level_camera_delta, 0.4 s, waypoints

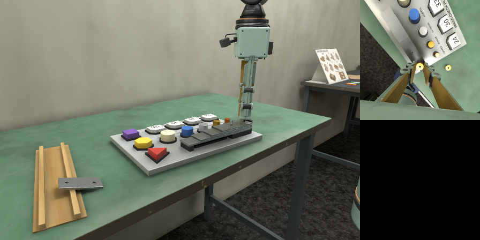R 200 212 751, 0 100 0, 11 0 99, 27. Base. Camera 1153, 0 31 95, 100 0 0

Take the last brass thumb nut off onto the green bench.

R500499500500427500488 B500500500
